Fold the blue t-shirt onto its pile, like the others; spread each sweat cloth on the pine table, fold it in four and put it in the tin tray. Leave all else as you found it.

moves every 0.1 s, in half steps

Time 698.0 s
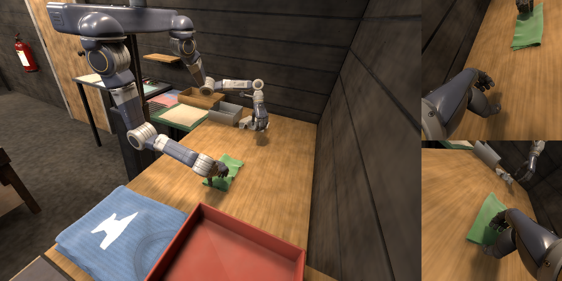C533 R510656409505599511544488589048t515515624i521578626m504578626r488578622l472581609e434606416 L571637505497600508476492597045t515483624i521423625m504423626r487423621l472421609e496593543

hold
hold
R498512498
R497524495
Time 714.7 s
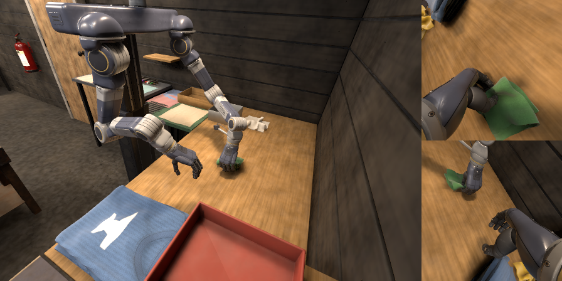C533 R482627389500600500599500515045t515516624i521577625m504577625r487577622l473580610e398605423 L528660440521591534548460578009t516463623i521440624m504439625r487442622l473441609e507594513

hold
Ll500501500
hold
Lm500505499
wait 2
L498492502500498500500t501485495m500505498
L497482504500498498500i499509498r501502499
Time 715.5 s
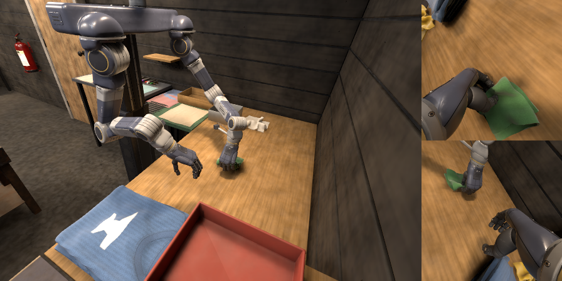C533 R482627389500600500599500515045t515516624i521577625m504577625r487577622l473580610e398605423 L527659440521591535548459578008t516463623i521440624m504439625r487442622l473442609e507594513

L497472504502498498500l500501500
L497464506502496498500i499510497m501506498
L497454507502496498500t501484494r500502500l500501500
L496450509502496498500i500510497l500501500
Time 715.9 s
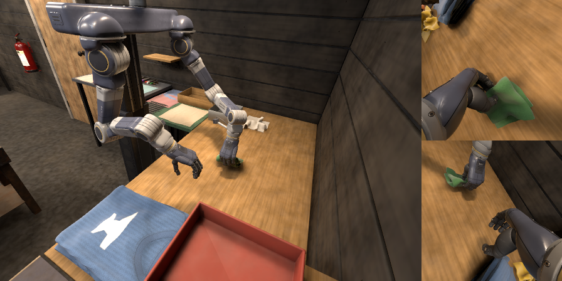C533 R482627389500600500599500515045t515516624i521577625m504577625r487577622l473580610e398605423 L527650442521591537545457578008t516463623i521440625m504440625r488444622l472443609e507594514

L497448514502492498500
L498446520502486498500
L500440531500482500500i499510497m500506498r500502500e501496525
L502436541498478502500e495500534
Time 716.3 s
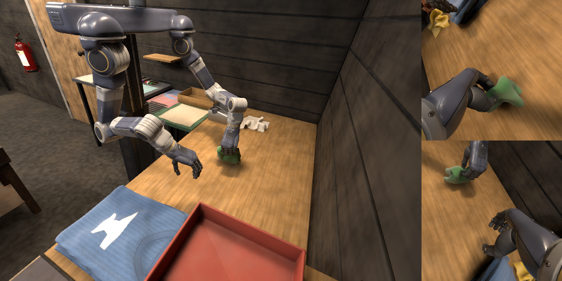C533 R482627389500600500599500515045t515516624i521577625m504577625r487577622l473580610e398605423 L527638447518590539536457583008t516463623i521441625m504441625r487444622l472443609e507593518

L506436554496474501500t501483494l500501500e486504538
L508438565498472502500i499511497
L510442573498472502500r500502499
L511448578498474502500t502482493i499511496m500507497l500501500
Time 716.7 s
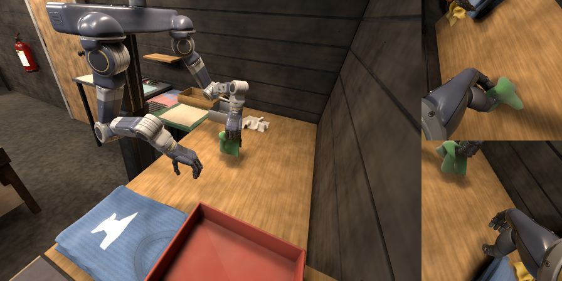C533 R482627389500600500599500515045t515516624i521577625m504577625r487577622l473580610e398605423 L529625462509592538518461590008t515464624i521441626m504441625r487445622l472444609e503595527

L511456578498474502500
L509466577498474502500i500511496
L509476577498474502500
L507484577496474499500
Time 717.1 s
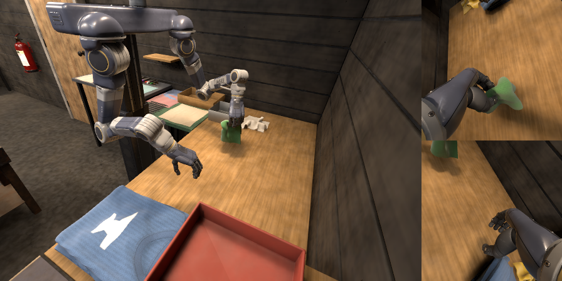C533 R482627389500600500599500515045t515516624i521577625m504577625r487577622l473580610e398605423 L531618479500593536500464593007t514463623i521441626m504441625r487445622l472445609e494598535

L505488578496474499500
L505490578498472500500e456504528
L507490581498474498500e458502528
L506490583496474497500e456506516
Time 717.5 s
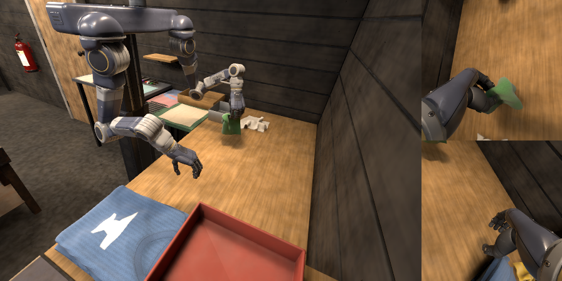C533 R482627389500600500599500515045t515516624i521577625m504577625r487577622l473580610e398605423 L533616497495594533480467592007t514463623i521441626m504441625r487445622l472445609e482600540

L504492584496474499500
L506492585496474499500
L504492586496474499500
L504492586496474497500
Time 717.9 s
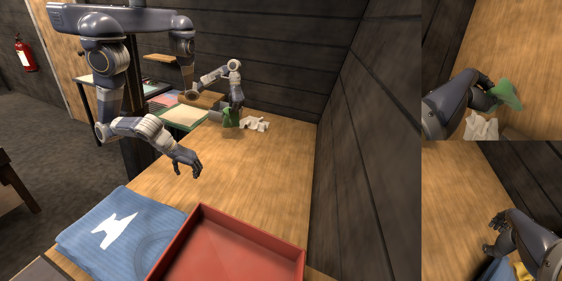C533 R482627389500600500599500515045t515516624i521577625m504577625r487577622l473580610e398605423 L534614513490595528464470588007t513463623i521441626m504441625r487445622l472445609e473601541

L504494586496474497500
L501494588496474499500
L501496588496474499500e482492517
L499496587496474497500e488496510
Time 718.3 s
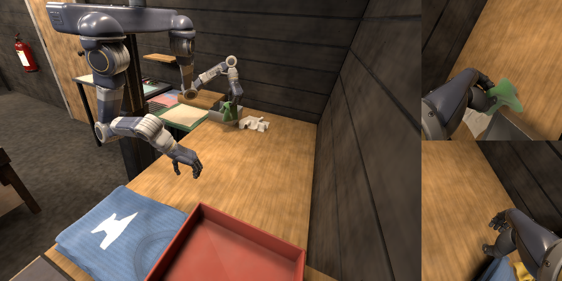C533 R482627389500600500599500515045t515516624i521577625m504577625r487577622l473580610e398605423 L535613535485597521444474579007t513463623i521441626m504441625r487445622l472445609e469600543

L498496585496474497500e497504495
L496498583496474497500e506504489
L496500583498476498500e510502490
L494502582498476498500e513502494
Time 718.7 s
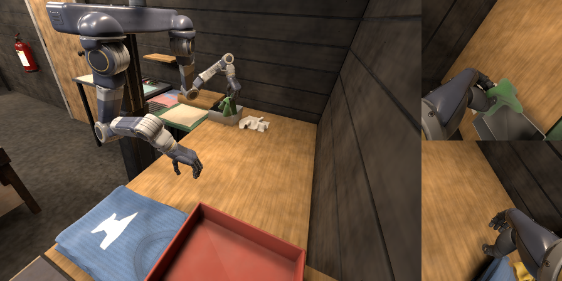C533 R482627389500600500599500515045t515516624i521577625m504577625r487577622l473580610e398605423 L534614554484597515430478568007t513463623i521441626m504441625r487445622l472445609e469601542

L493502580499478496500r500503499e515500499
L491502580499478496500e513496507
L492502574500480498500e515494507
L491502568500482498500e512494511
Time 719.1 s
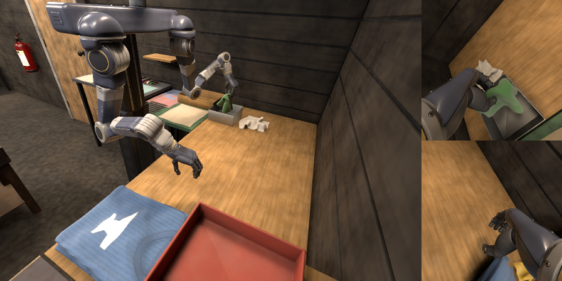C533 R482627389500600500599500515045t515516624i521577625m504577625r487577622l473580610e398605423 L533614569484598512420480557007t512463623i521441626m504441625r487445622l472445609e473600543

L491502557499484496500e506494513
L492502551501486496500e506494509
L492502543500488498500e511494506
L493502535500490498500e509496506
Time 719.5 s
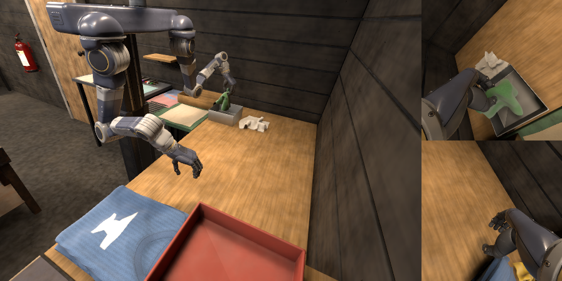C533 R482627389500600500599500515045t515516624i521577625m504577625r487577622l473580610e398605423 L532615580484598509414482548007t512463623i521442626m504441625r487445622l472445609e474599545

L495502527500492498500
L494500519500494500500
L496498509500496500500
hold
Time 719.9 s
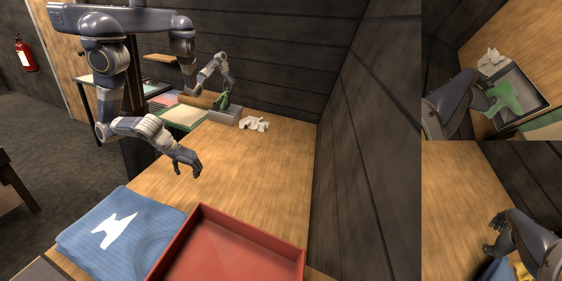C533 R482627389500600500599500515045t515516624i521577625m504577625r487577622l473580610e398605423 L531616585484598508412483544007t512463623i521442626m504441625r487445622l472445609e475598546

hold
hold
hold
hold
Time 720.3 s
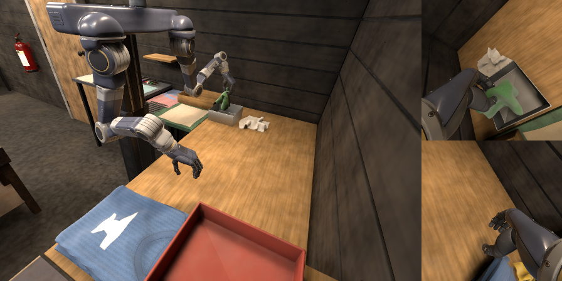C533 R482627389500600500599500515045t515516624i521577625m504577625r487577622l473580610e398605423 L531616585484598508412483544007t512463623i521442626m504441625r487445622l472445609e475598546

L496498497
hold
hold
hold
hold
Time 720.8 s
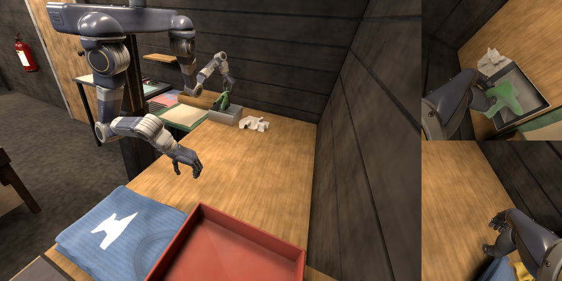C533 R482627389500600500599500515045t515516624i521577625m504577625r487577622l473580610e398605423 L531616585484598508412483544007t512463623i521442626m504441625r487445622l472445609e475598546

hold
hold
L498506498
L501516496502500502500
L503524496503500505500
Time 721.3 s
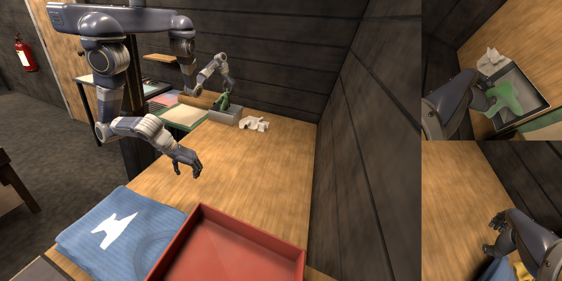C533 R482627389500600500599500515045t515516624i521577625m504577625r487577622l473580610e398605423 L531618584484598508412482544007t512463623i521442625m504441625r487445622l472445609e475599545

L503530496503500505500
L501532496503500507500
L500532498505498507500
L496528501505500507500e507506487
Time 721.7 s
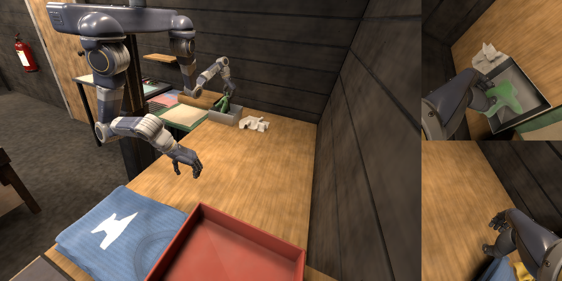C533 R482627389500600500599500515045t515516624i521577625m504577625r487577622l473580610e398605423 L532625584479597511413476543007t512463623i521442625m504441625r487445622l472445609e475600543

L489522504504500509500e509504487
L476518510506500509500
L467516514507500507500
L464520515505500507500
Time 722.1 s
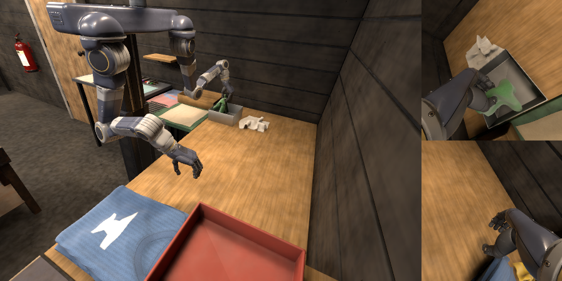C533 R482627389500600500599500515045t515516624i521577625m504577625r487577622l473580610e398605423 L528630586472595515415469543007t512464623i521442625m504441625r487445622l472445609e475601541

L469522512e502506488
L482524509502500502500t505481493e505506485
L496524499
L514520491
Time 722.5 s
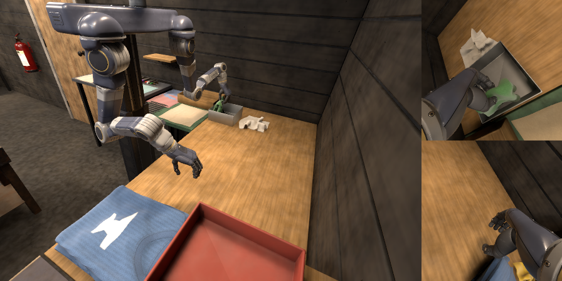C533 R482627389500600500599500515045t515516624i521577625m504577625r487577622l473580610e398605423 L524635588470594516416466542007t512464624i521442625m504441625r487445622l472445609e475602538

L527516485
L530516483500498498500
L528518483499500496500
L525522485497500493500
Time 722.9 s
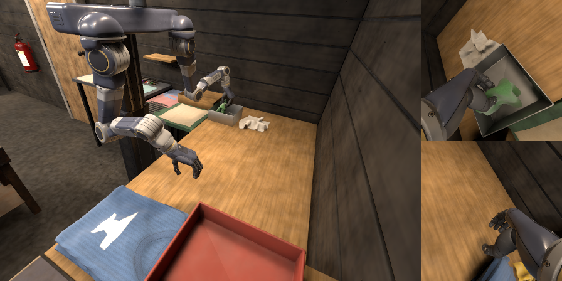C533 R482627389500600500599500515045t515516624i521577625m504577625r487577622l473580610e398605423 L530640585471594515416467542007t512464624i521442625m504441625r487445622l472445609e476602537

L525522487495500493500
L521522488496500491500
L518524489496500489500
L516524491496498489500
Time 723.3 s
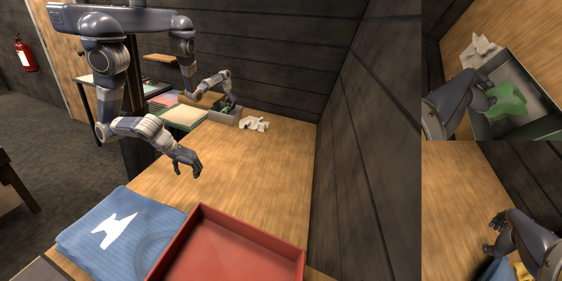C533 R482627389500600500599500515045t515516624i521577625m504577625r487577622l473580610e398605423 L536645582477597512414474544007t512464623i521442625m504441625r487445622l472445609e477602536

L512524492494498489500
L510526492494500487500
L509526494494500487500
L507524495494500487500
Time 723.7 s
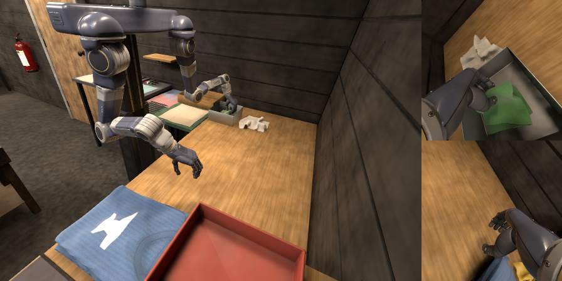C533 R482627389500600500599500515045t515516624i521577625m504577625r487577622l473580610e398605423 L539651580485599507412483544007t512463623i521442626m504441626r487445622l472445609e476603534

L505522497496500489500
L500516498496500491500
L498510498497500493500
L498504498
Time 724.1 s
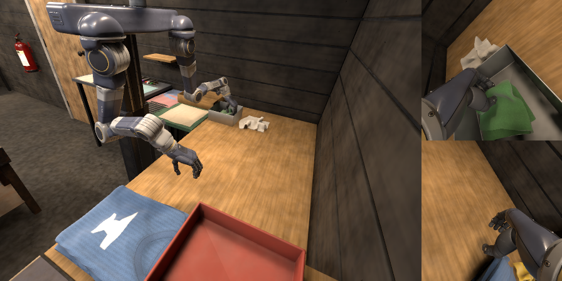C533 R482627389500600500599500515045t515516624i521577625m504577625r487577622l473580610e398605423 L541655580491600504411490545007t512463623i521441626m504440626r487445622l472445609e476603534

L498502500
L498500500
hold
L498498500498500498500
L498498500497500493500t504487496i499507497m500505498r501500500l500498500
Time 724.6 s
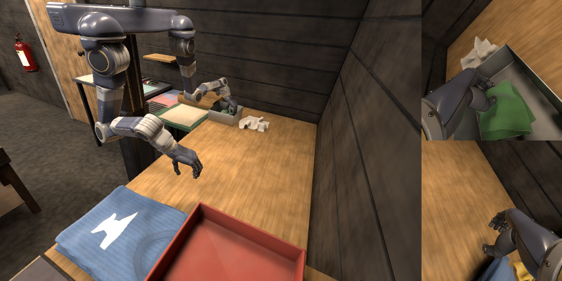C533 R482627389500600500599500515045t515516624i521577625m504577625r487577622l473580610e398605423 L541656580493600504411492545007t512463623i521441626m504440626r487445622l472445609e476603534

L496496501496500491500t503498500i499501499m500500499r501495500l500493500
L496496499494500489500t503508501i500494499m500495499r501490499l500490500
L498496500492500486500t503506501i500497500m500498499r500493499l500493500
L498496500492500486500t502511501i500492500m500492500r500490499l500492500
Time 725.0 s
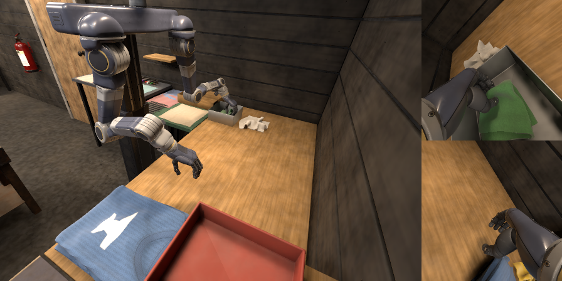C533 R482627389500600500599500515045t515516624i521577625m504577625r487577622l473580610e398605423 L541655580501600500411501545017t515469624i521437625m504437625r488437622l472436609e475604533

L498496502494500487500t501507500i500496500m500496500r500496500
L498496500494500489500t500509500i500493500m500493500r500493500l500492500
L498494500494500489500t499502500i500498500m500498500r500498500l500496500
L498492500496500491500t499505500i500494500m500494500r500494500l500493500
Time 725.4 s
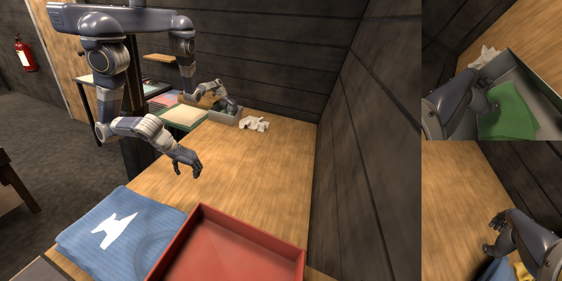C533 R482627389500600500599500515045t515516624i521577625m504577625r487577622l473580610e398605423 L541655580510599495411511545032t515477624i521430625m504430625r488429622l472428609e474604533

L496492499497500493500t500502500i500497500m500497500r500497500l500496500
L496488499t500504500i500495500m500495500r500495500l500495500
L498480500t500503500
L500468498t500503500i500497500r500497500l500497500
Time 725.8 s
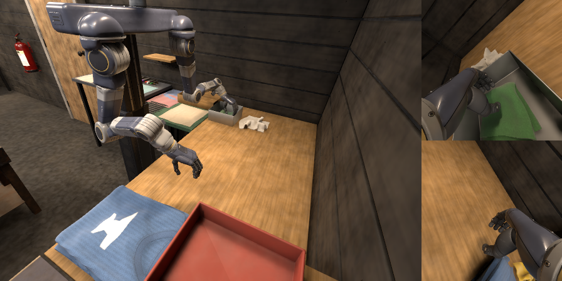C533 R482627389500600500599500515045t515516624i521577625m504577625r487577622l473580610e398605423 L541652580513599494412514545041t515481625i521425625m504425625r488425622l472423609e474604533

L500456498t500503500i500498500m500498500r500498500
L501446496501500504500
L505438495503500507500i500499500r500499500
L512438488504500509500
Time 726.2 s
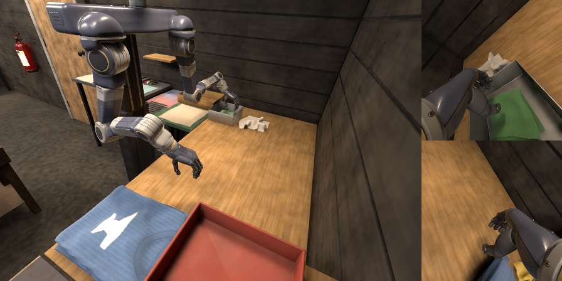C533 R482627389500600500599500515045t515516624i521577625m504577625r487577622l473580610e398605423 L542641579510599495411511545045t515483625i521423625m504423625r487423622l472421609e475604534

L518444479506500511500
L525456466506500513500
L531468457506500511500
L531480455503500507500
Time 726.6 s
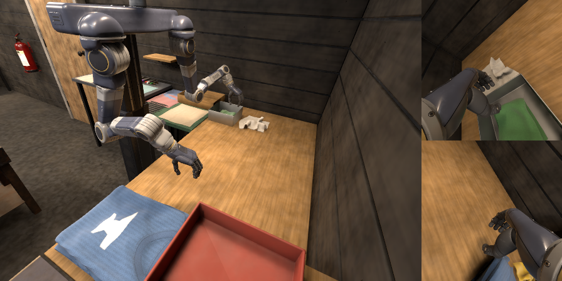C533 R482627389500600500599500515045t515516624i521577625m504577625r487577622l473580610e398605423 L548631572501600500411501545045t515483625i521423625m504423625r487422621l472421609e477603534

L529488455e499502494
L522494460
L514498468
L507500483
